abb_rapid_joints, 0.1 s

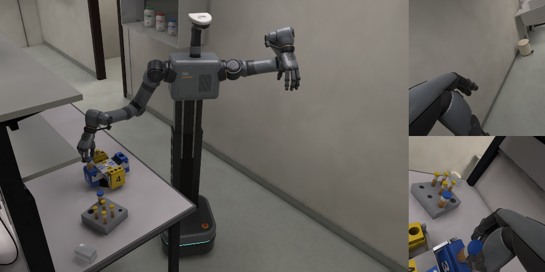R joints -19 20 38 114 28 -72 -1, 341 -604 192, -1 -2 -100, 87 -49 0, 27, tips 16 24 123, 25 67 125, 6 68 124, -14 43 56. L joints 54 93 -9 114 93 -96 39, 504 336 658, 0 0 -100, -100 0 0, 96, tips 17 13 122, 29 -106 123, 6 -107 125, -18 -107 121. Torso joints 915. Base. Camera 1828 -379 1238, -82 22 -53, 22 97 6
T_ROB_R: MoveAbsJ [-18.7,19.7,37.7,113.6,27.9,-71.9,-0.9], vmax, fine, tool0;
T_ROB_R: g_MoveTo 26.8;
T_ROB_R: Set_thumb [16.3,24.2,123.2];
T_ROB_R: Set_index [25.3,66.8,124.7];
T_ROB_R: Set_middle [5.6,68.2,124.3];
T_ROB_R: Set_ring [-13.6,43.3,56.1];
T_ROB_L: MoveAbsJ [53.7,92.9,-8.6,114.2,92.6,-95.9,38.7], vmax, fine, tool0;
T_ROB_L: g_MoveTo 96.0;
T_ROB_L: Set_thumb [16.9,12.7,121.9];
T_ROB_L: Set_index [29.1,-106.0,123.5];
T_ROB_L: Set_middle [5.6,-106.9,124.6];
T_ROB_L: Set_ring [-18.0,-107.0,121.0];
Set_torso [915.4];
Set_base [0.0,0.0,0.0];

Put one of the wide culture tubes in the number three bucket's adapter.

T_ROB_R: MoveAbsJ [-18.8,18.1,36.4,110.6,26.7,-67.8,-2.1], vmax, fine, tool0;
T_ROB_R: g_MoveTo 11.4;
T_ROB_R: Set_thumb [17.0,34.2,121.2];
T_ROB_R: Set_index [25.3,61.1,123.5];
T_ROB_R: Set_middle [5.6,62.7,122.6];
T_ROB_R: Set_ring [-13.4,42.7,56.5];
